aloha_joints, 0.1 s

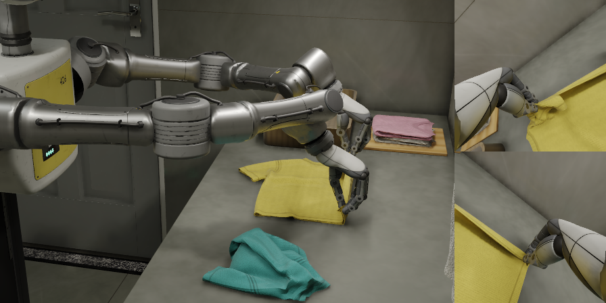R joints 92 20 -81 55 -116 64 -119, 769 73 42, 0 0 -100, 100 0 0, 0, tips 17 43 135, 18 57 135, 6 54 135, -11 51 132. L joints 57 56 -46 94 51 -73 46, 769 319 72, 0 0 -100, -100 0 0, 0, tips 17 -40 136, 25 -53 135, 9 -54 136, -11 -52 132. Torso joints 544. Base. Camera 798 -1297 726, -20 90 -38, 98 21 0
[0.995, 0.978, -0.807, 1.646, 0.894, -1.272, 0.805, 0.00, 0.017, -0.040, 0.136, 0.025, -0.053, 0.135, 0.009, -0.054, 0.136, -0.011, -0.052, 0.132, 1.603, 0.356, -1.405, 0.967, -2.018, 1.120, -2.071, 0.00, 0.017, 0.043, 0.135, 0.018, 0.057, 0.135, 0.006, 0.054, 0.135, -0.011, 0.051, 0.132, 0.544, 0.000, 0.000, 0.000]

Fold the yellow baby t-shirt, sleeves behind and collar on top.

[0.972, 0.998, -0.798, 1.695, 0.891, -1.283, 0.826, 0.00, 0.022, -0.077, 0.118, 0.020, -0.034, 0.127, 0.006, -0.041, 0.130, -0.011, -0.052, 0.132, 1.604, 0.364, -1.408, 0.987, -2.021, 1.125, -2.059, 0.00, 0.021, 0.077, 0.118, 0.022, 0.039, 0.127, 0.005, 0.043, 0.131, -0.011, 0.051, 0.132, 0.544, 0.000, 0.000, 0.000]
